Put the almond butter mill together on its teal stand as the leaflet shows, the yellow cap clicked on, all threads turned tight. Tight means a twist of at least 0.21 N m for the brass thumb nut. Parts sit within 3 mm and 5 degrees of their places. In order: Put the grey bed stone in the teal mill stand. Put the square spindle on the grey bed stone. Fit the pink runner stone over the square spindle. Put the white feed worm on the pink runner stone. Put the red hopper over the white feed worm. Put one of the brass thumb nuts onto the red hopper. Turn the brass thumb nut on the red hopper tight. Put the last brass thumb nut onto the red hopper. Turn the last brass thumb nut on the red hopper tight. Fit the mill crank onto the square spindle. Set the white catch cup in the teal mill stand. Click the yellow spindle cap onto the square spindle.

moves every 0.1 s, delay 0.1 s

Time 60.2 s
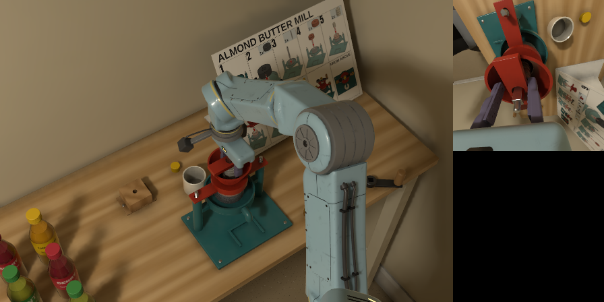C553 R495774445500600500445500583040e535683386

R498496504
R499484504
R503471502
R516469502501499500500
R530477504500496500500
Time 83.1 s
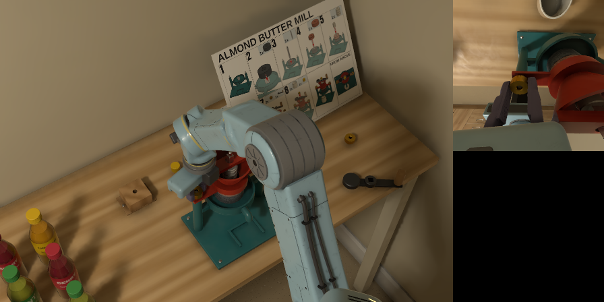C553 R481785433499600501574500567026e515682379

hold
hold
R498500503500477500510
R496500506500453500509
R494500506500443500500e511504513
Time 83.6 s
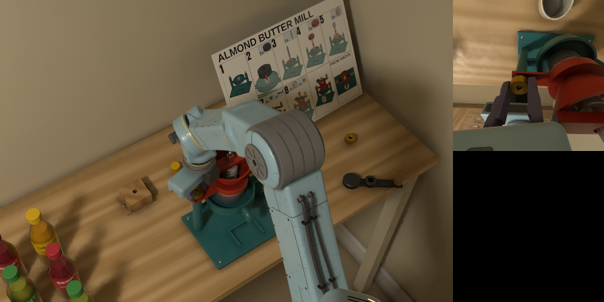C553 R480785434499600500548500588035e517683381

R493500503500442500500e512505513
R492500500500443500500e511504511
R492500498500443500500e509504510
R492500496500442500500e509504510
R493500495500441500500
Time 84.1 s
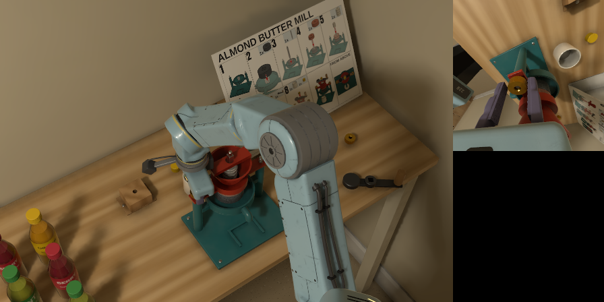C553 R476785434499600500445499583035e523685387

R495500494500442500500
R497500493499442500500
R498500492499442500500e512504509
R500501491500442500500e513503508
R502501492500442500500e514503507
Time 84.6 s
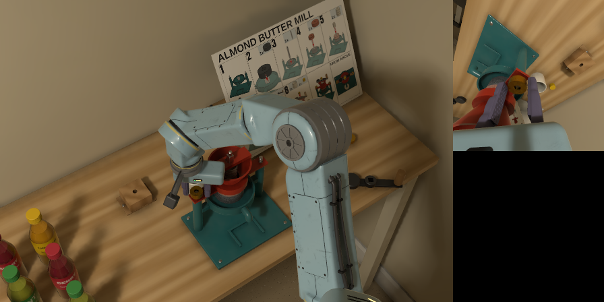C553 R474785431500600500400500500035e527687390

R503500492500442500500e514503507
R504500494500444500500e515503507
R506500494500445500500e515504507
R507500497500445500500e516505508
R507500499500446500496e516506509
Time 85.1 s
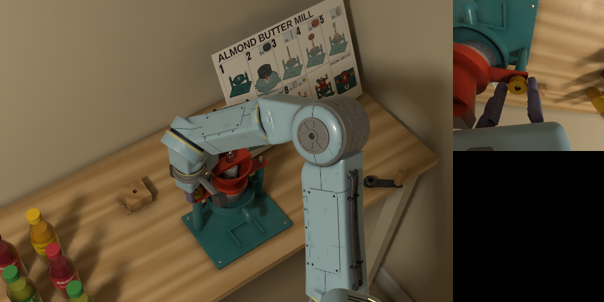C553 R477785427500600500462500407035e537689395

R505500501500461500500
R502500501500483500467
R499500501500510500500
R496500501500536500500
R495500502500551500500
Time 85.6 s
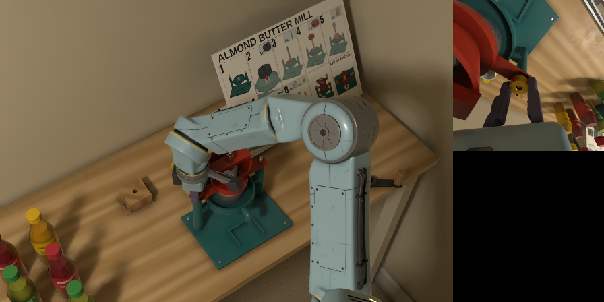C553 R478785427500600500472500404027e538689395

R495500503500555500500e486496493
R496500504500556500500e487497494
R497500505500556500500e486496493
R498500505500556500500e486496492
R499500506500556500500e486497492
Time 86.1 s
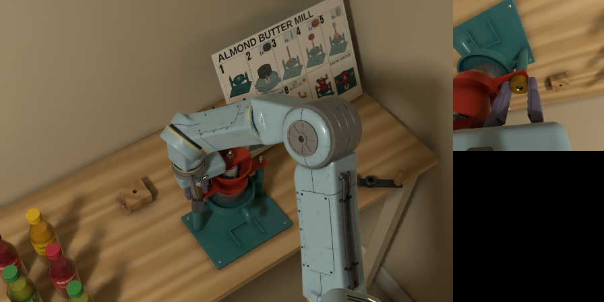C553 R475785430500600500403500477027e530687392

R500500506500556499500e487497492
R501500506500556499500e488497493
R503500505500555500500e489497492
R504500505500557500500e489496491
R505500504500557499500e489497491
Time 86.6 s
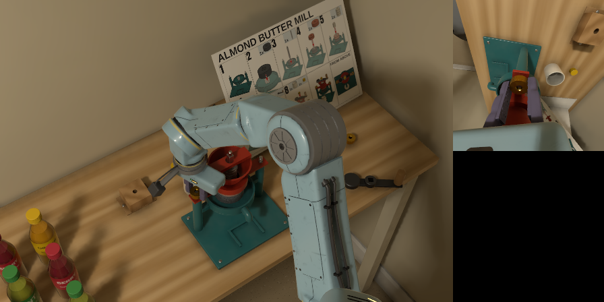C553 R476785433499600500432499573027e524685387

R505500503500556499500e490497491
R505500501500555500500e490496491
R506500500500556500500e490496490
R504500500500543500500e492497492
R502500500500521500500e496499496
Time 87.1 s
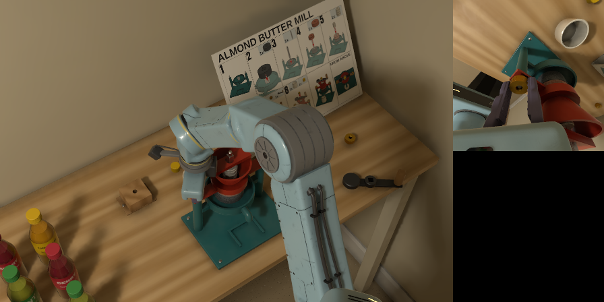C553 R479785434499600500523500597027e518684383

hold
hold
R502500499500517500500
R504500499500532500500
R502500499500524500500
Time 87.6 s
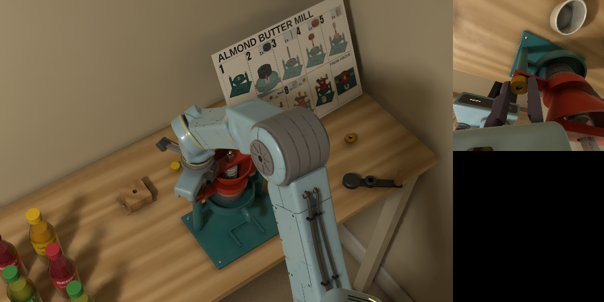C553 R480785434499600500549500587026e517683381

hold
R500500500500503500500
hold
hold
R500500500500501500511
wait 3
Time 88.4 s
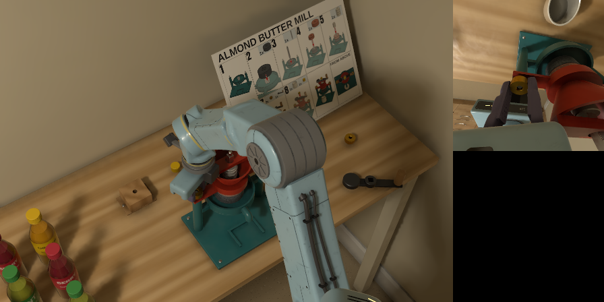C553 R480785433499600501556500583026e516683381

hold
hold
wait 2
R501499502
R502496503
R502484503
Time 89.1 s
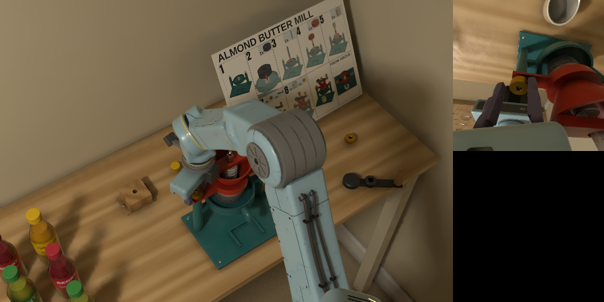C553 R481785434499600500556500583037e516683381

R501469501500499500500
R502455501500489500500
R505449503500479500500
R517454510500472500500e521491490
R530467518500469499500e522495498
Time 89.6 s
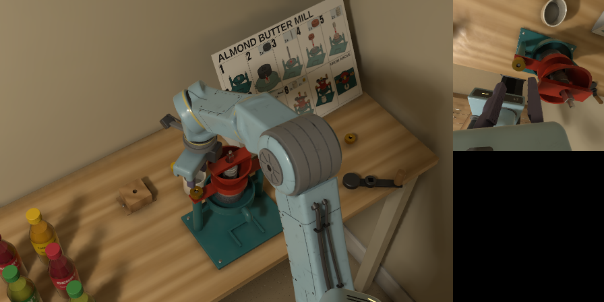C553 R483764435499600501537500593037e524677373

R543483527500467499500e521499506
R549496530499466500500e521503513
R552507533499465500500e522507519
R550514532500465500500
R549518532500464500500
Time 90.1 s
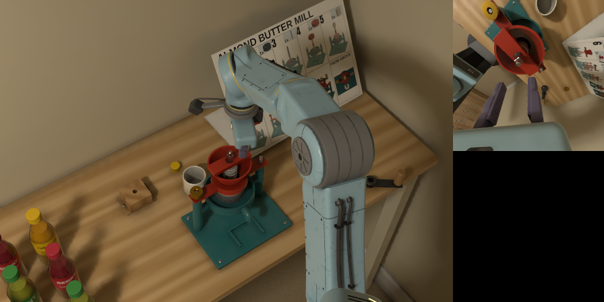C553 R508760450499600500476500597037e536679380

R549521533500464500500
R548524533500464500500
R546526532500464499500
R545527532501465499500e529524530
R544529532501464500500
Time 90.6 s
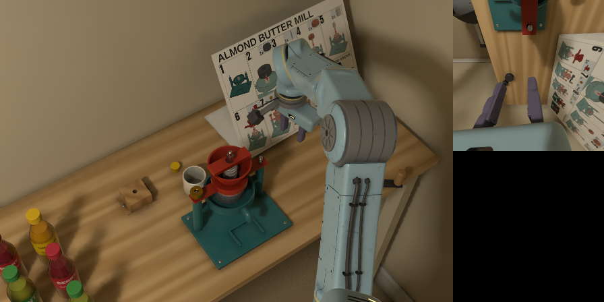C553 R534772466500600499420500560037e550690395

R544531532500464500500
R541533532500465500500
R540536532500464500500
R540537531500464500500
R537538530501465500500
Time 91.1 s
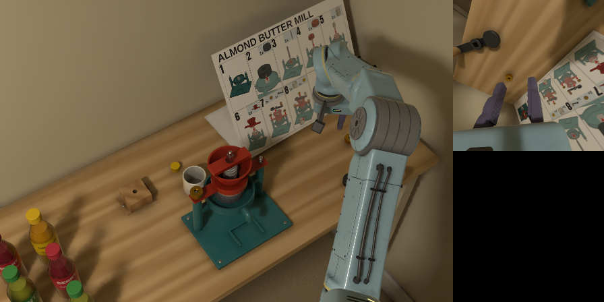C553 R559790483500600499400500497037e566709410

R535541529501466500500
R529541524501477500500
R522540520500489500500
R512533513
R505527507e504521507
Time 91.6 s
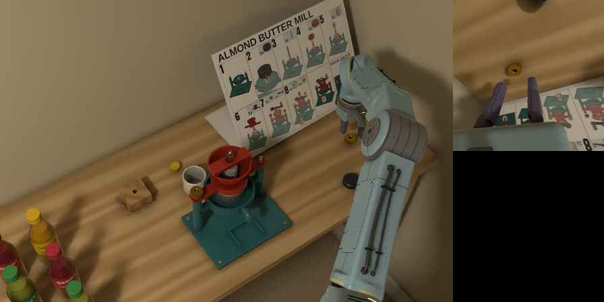C553 R575811495500600499410500457037e574731420

R501514502e504510503
R500505500
hold
hold
R500503500501499500500
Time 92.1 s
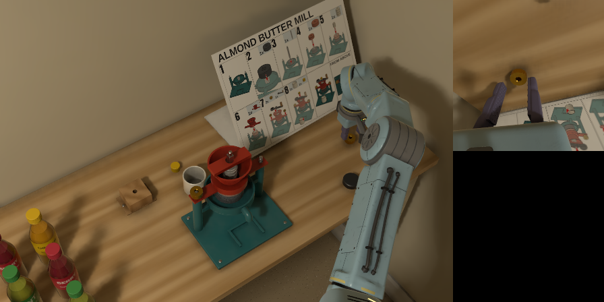C553 R576816496500600499410500457037e575734421

R499506501
R499509501501500500500
R500511500501500500495
R502509500
R504505502
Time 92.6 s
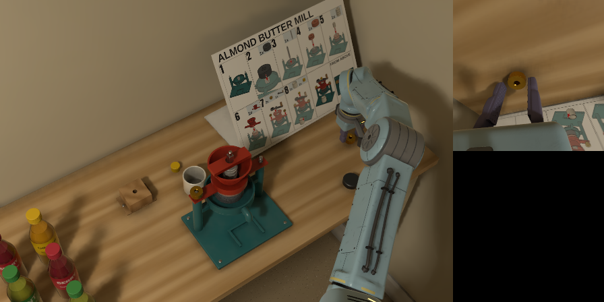C553 R576820496500600501410501456037e575735422

hold
hold
R500500500
R500500500500500500468
hold
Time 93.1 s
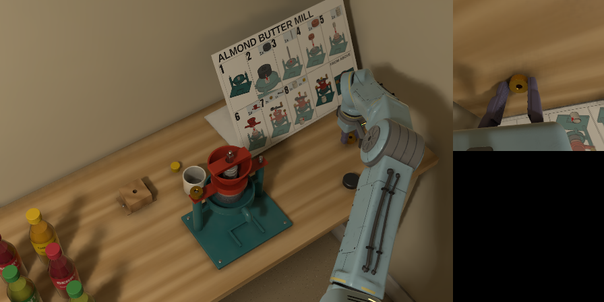C553 R577821497500600501410501456032e576737422

hold
hold
hold
hold
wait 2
R497487497500496500500
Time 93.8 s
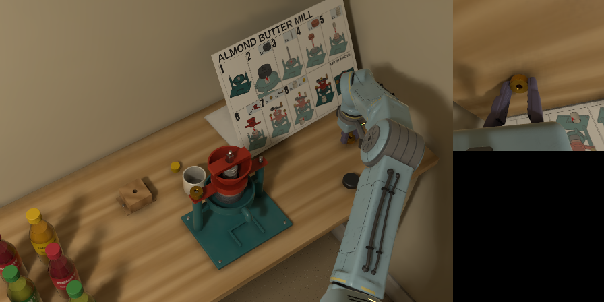C553 R577821497500600501410501456027e576737422

R492473493500490500500
R484466487500479500500
R477469482499470500500
R473470479499465500500
R472472478500464500500e501471483
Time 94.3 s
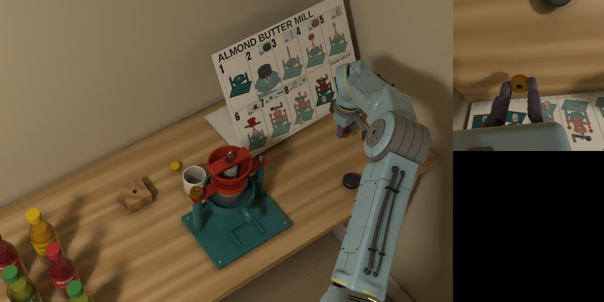C553 R570809492500600501427501432027e575725417

R472473477500464500500
R472474477500464500500
R470475477499464500500
R470477476499465500500
R470478476499465501500
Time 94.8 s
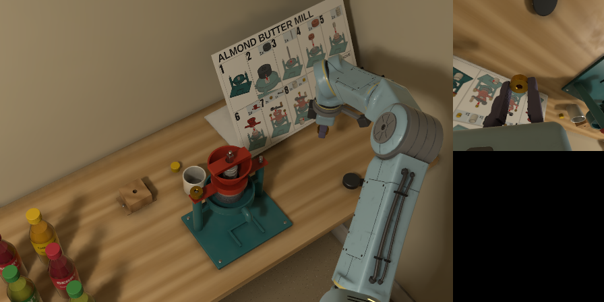C553 R552793479501600501493501400027e572707406

R469478475500464501500
R469479476500464500500e498484486
R468479475500464500500
R469480475499465500500
R468482474499465500500
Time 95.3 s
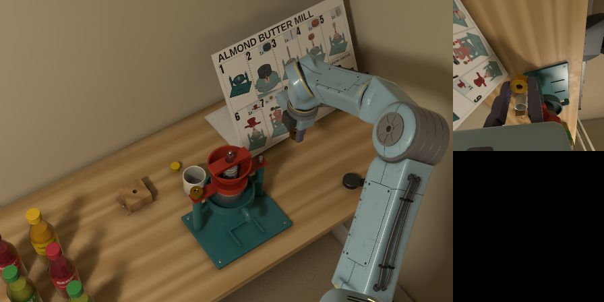C553 R535782466500600501557501418027e570698398

R467485474499465500500
R470490476499468501500
R477500482499477501500
R485509489500487500500
R493509495500495500500
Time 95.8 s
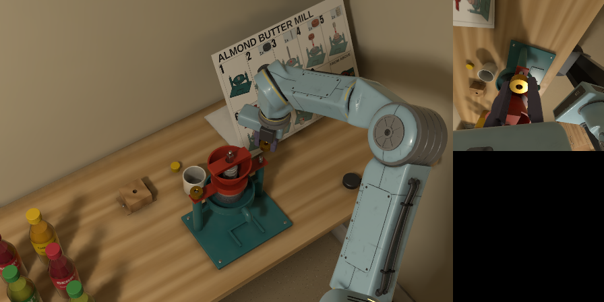C553 R519778454500600500592500460027e566694396

R498503498
hold
hold
hold
R501501500501500500500
R502503500
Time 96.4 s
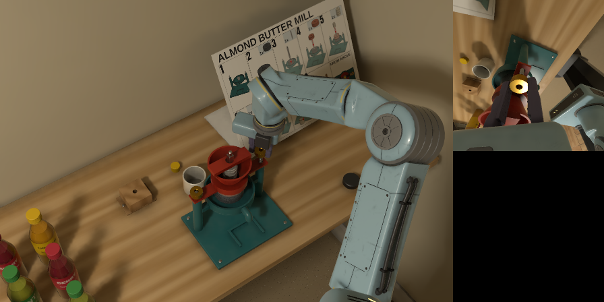C553 R518779453500600500593500462027e566694396

R501504500
R500505501
R500506500e503504504
R500506500e504504503
R500505500
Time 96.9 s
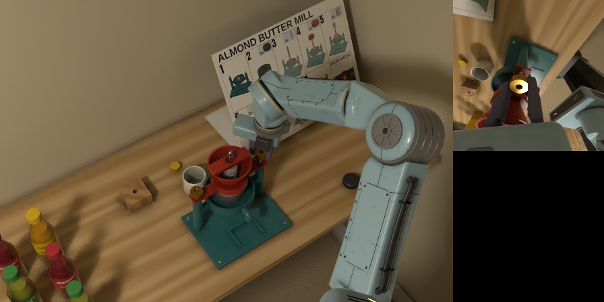C553 R519782453500600501593500462027e567695397

R500505500
R500505500
hold
hold
R498501498500521500500e480487492
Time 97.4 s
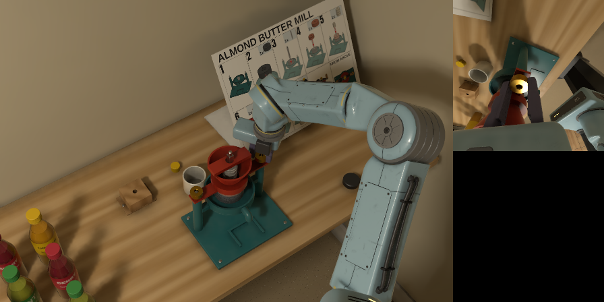C553 R519784453500600501593501462027e567697398

R497500497501544500500e468480487
R496500497501552500500
R495500497500553500500
R495500498500553500500
R494500499501552500500
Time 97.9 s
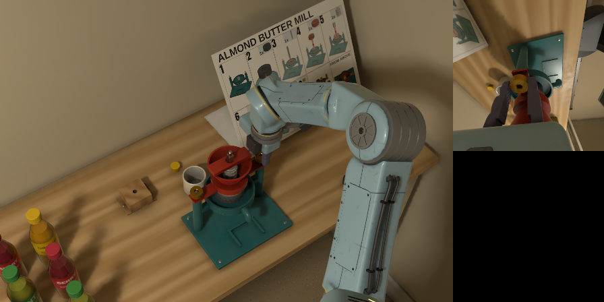C553 R517784452500600501536501407027e554689393

R494500500500554500500
R494500501501554500500
R495500503501554500500
R495500503500555500500
R496500504500556500500e485499500
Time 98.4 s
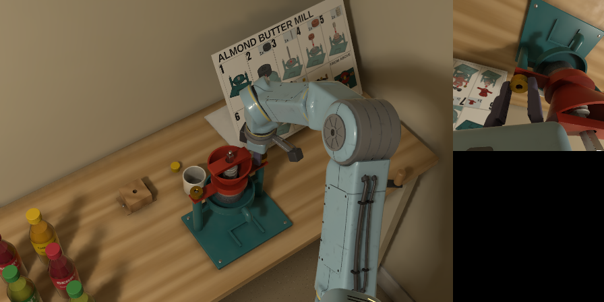C553 R513784452500600501440501420027e544687392

R497500505500555500500
R498500505500555500500
R499500506500554500500
R500500504500539500500
R500500501500517500500
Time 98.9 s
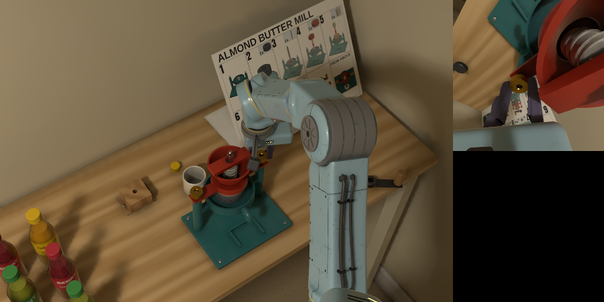C553 R512784455500600500400500508027e536687392

hold
hold
R499500496500475500510
R498500493500450500508
R500500491500442500500
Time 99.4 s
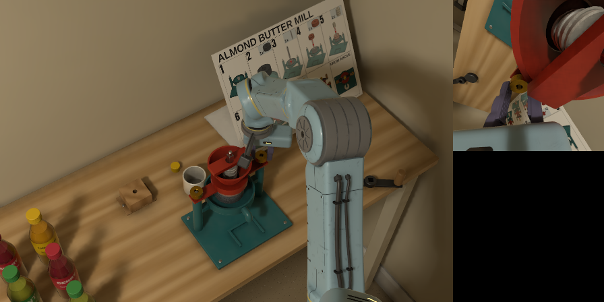C553 R512784455500600500400500491029e538687392

R503500492500443500500e519501501
R505500494500443500500e521502502
R506500496500444500500e520502502
R507500497500444500500e519502502
R507500498500446500500e518503502
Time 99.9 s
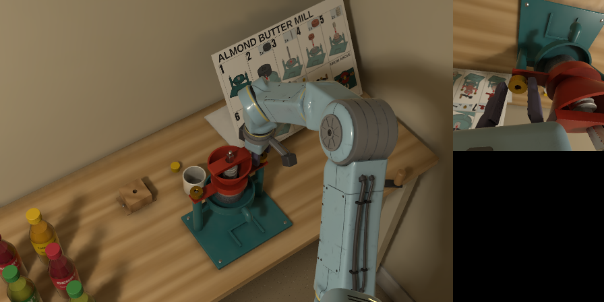C553 R514784451500600501461501408035e549687392

R507501500500447500500e518505503
R507500501500446500500e519506504
R507500502500447500500e519507505
R506500504500448500500e518508506
R505500505500447500500e518510508
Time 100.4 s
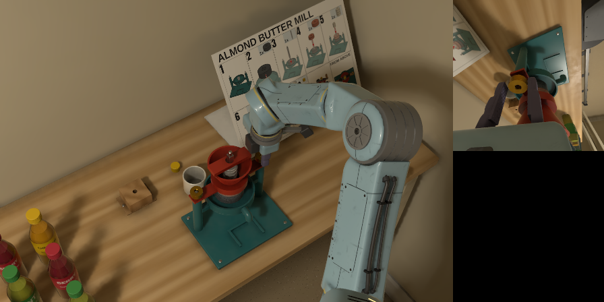C553 R517784451500600501548501412035e557690394

R504501506499449500500e517511509
R502501507500451500496e524518513
R500500505500467500500e521517512
R500500502500488500466
R497500498500515500500e485491495
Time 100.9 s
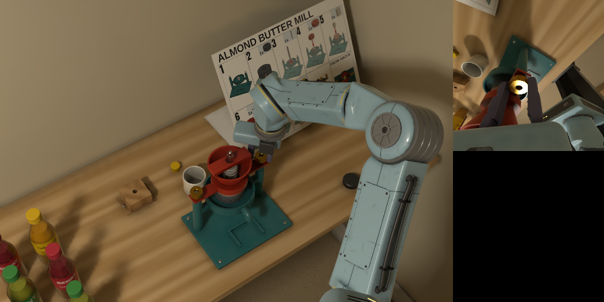C553 R519784454500600501598501482029e568697399

R497500496500538500500e471481488
R496500495500550500500e473483488
R496500495500551500500
R495500496500553500500
R494500497500553500500
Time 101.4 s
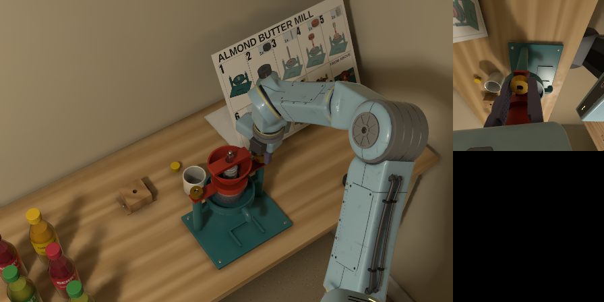C553 R518784452500600501560501420026e556690394

R493500498500554500500
R493500499501553500500
R493500501501553500500
R493500502500555500500
R494500503500556500500e484499499
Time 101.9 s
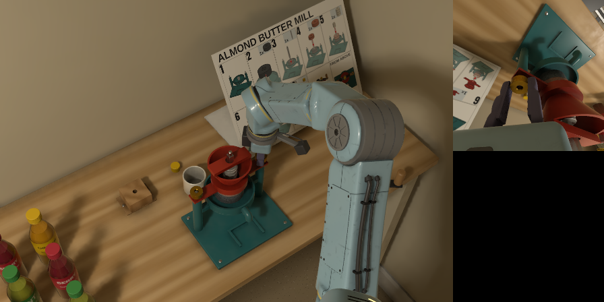C553 R515784452501600501464501407026e545687392

R495500505501556500500e485499500
R496500506501556500500e484500500
R497500506501557500500
R498500507501557500500
R499500506500544500500
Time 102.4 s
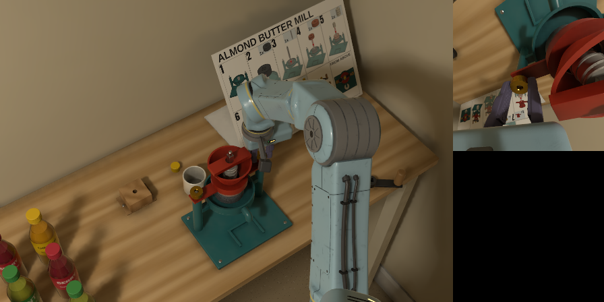C553 R512784454500600500401500486026e536687392

R500500503500520500500
hold
hold
R499500497500475500510
R498500494500451500509
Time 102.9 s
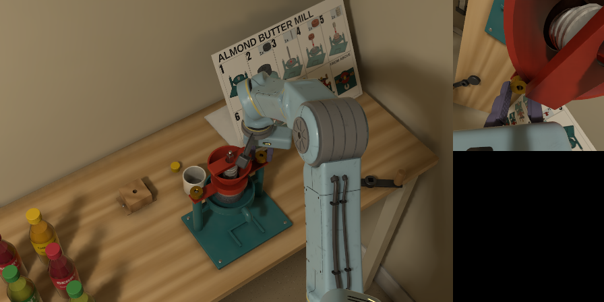C553 R512784455500600500401500510026e536687392

R499500493500443500500
R503500493500442500500
R506500494500443500500
R506500495500443500500e521501501
R506500496500445500500e522502502
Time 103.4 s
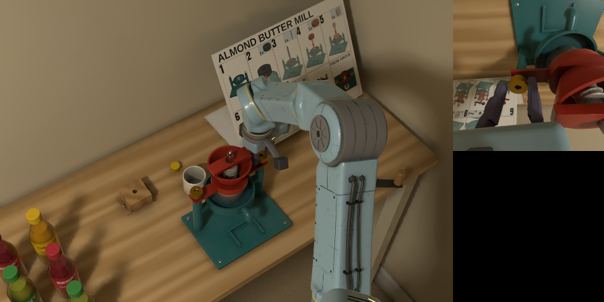C553 R513784452500600501442501419035e545687392

R508500498500445500500
R508501500500447500500
R507501501500446500500
R507500502500446500500
R506500504500447500500
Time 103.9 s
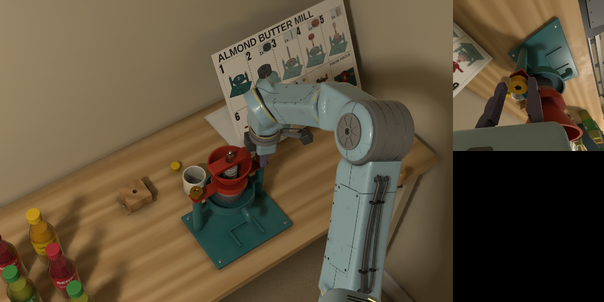C553 R517784451500600502541501409035e555689393

R505500506499449500500
R503500506499448500500e518512509
R502500506500451500496e519513510
R500500505500467500500e515511508
R499500502500488500465
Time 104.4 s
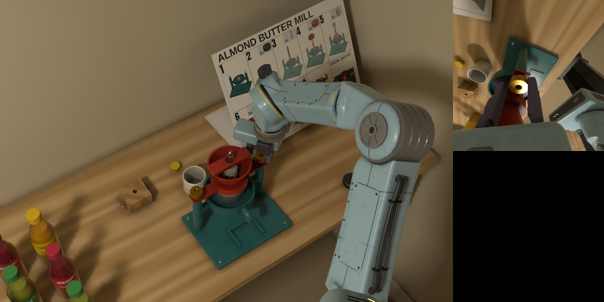C553 R519784454500600501596500471035e563694396

R498501499500515500500
R497500496500538500500
R496500495500549500500
R496500495500551500500
R495500496501552500500
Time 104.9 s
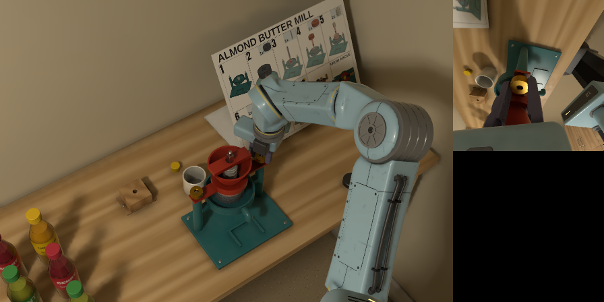C553 R518784453500600501574501433026e558691395

R494500497501553500500
R493500498500554500500e484494496
R493500500500554500500e485495497
R493500501501554500500e483495497
R493500502501555500500
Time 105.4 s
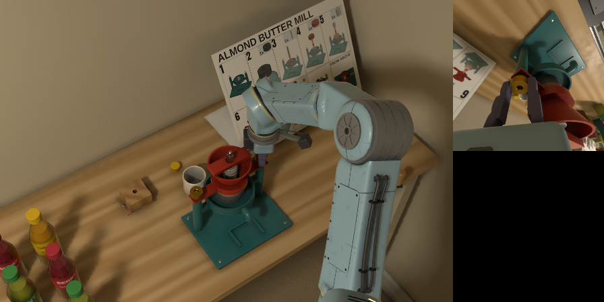C553 R515785452501600501484501401026e549688393

R494500503501556500500
R495500505501556500500
R496500506501557500500
R497500506501557500500
R498500507501558500500
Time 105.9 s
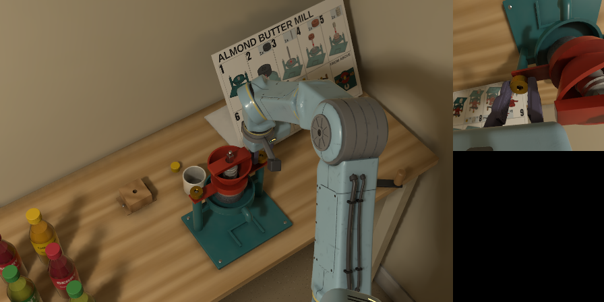C553 R513785453500600500410500456026e541687392

R499500505500544500500
R500500503500520500500
hold
hold
R499500497500475500510e509501501
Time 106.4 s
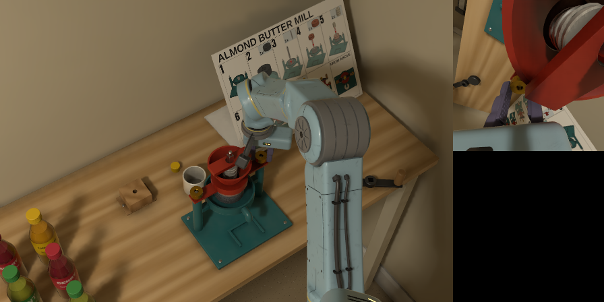C553 R512785455500600500401500516026e536687392

R498500494500450500508
R500500493500441499500
R502500492500442499500
R505500493500443500500
R507500495500444500500e522502502
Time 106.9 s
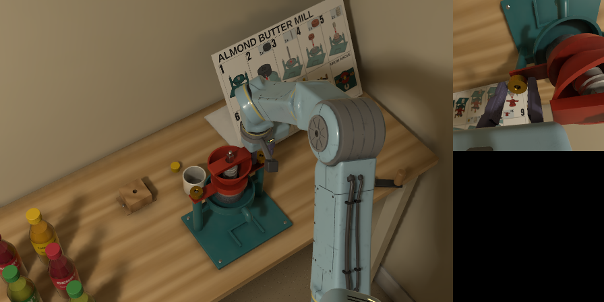C553 R512785452501600501420501440035e542687392

R507500497499444500500
R507500499499446500500
R507500500500447500500
R508500501500447500500
R507501502500447500500
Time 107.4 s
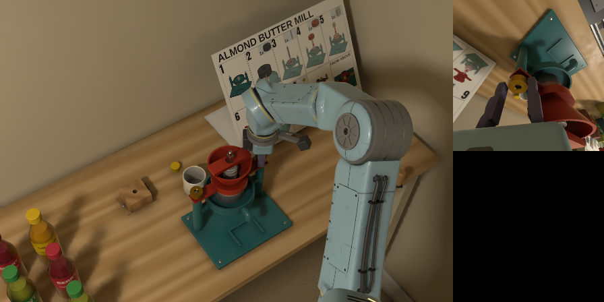C553 R516784451501600501511501401035e552689393

R506501504500448500500
R505500505500448500500e520510508
R503500506499448500500e520513510
R502500507499450500496e525519513
R500500505500466500500e521517511
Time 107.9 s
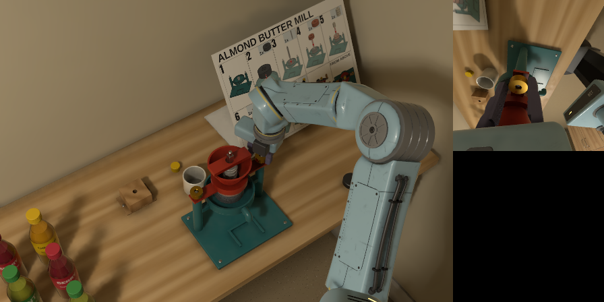C553 R519785453500600501593500463035e566696398

R499500502500489500466
R497501498500515500500e485490495
R497501496500538500500e472481488
R496500495500550500500e474483488
R495500495500552500500
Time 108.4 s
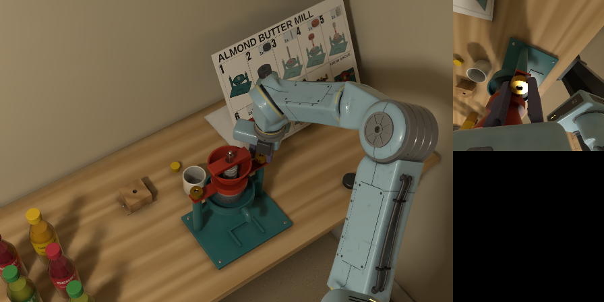C553 R519785453500600501586501449027e560692396

R495500496500553500500
R494500497501554500500
R493500498501554500500
R493500500501553500500
R493500501501554500500
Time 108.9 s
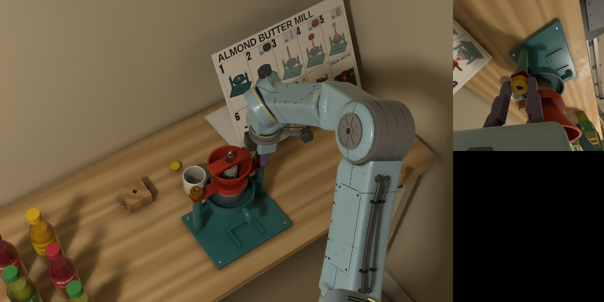C553 R516785452501600501514501401027e551688393

R493500502501556500500
R494500504501556500500
R495500505501557500500e485499499
R496500506501557500500
R497500507501557500500
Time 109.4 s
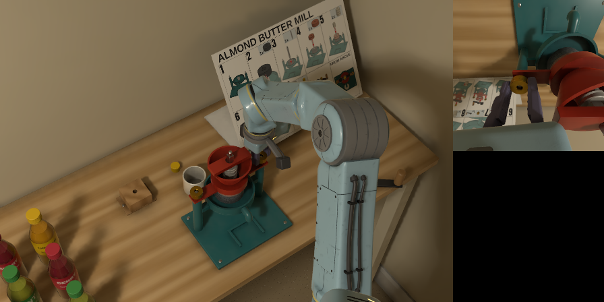C553 R513785453500600500416500446027e540687392

R498500507501559500500
R499500506501543500500
R500500503500519500500
R500500501500505500500
hold
